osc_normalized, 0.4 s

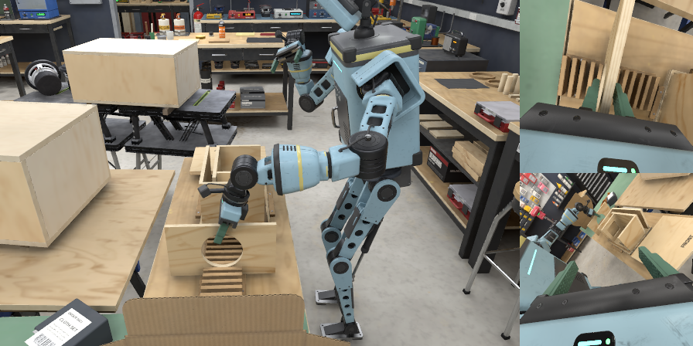R 293 -243 1215, 28 88 -38, 78 -44 -45, 110. L 510 579 943, 36 1 -93, 4 -100 1, 25. Base. Camera 399 1465 1606, 0 -88 -47, -100 0 0

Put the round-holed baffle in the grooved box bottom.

[0.000, 0.000, 0.000, 0.000, 0.000, 0.000, -1.00, -0.005, 0.002, -0.020, 0.000, 0.000, 0.000, 0.55, 0.000, 0.000, 0.000]
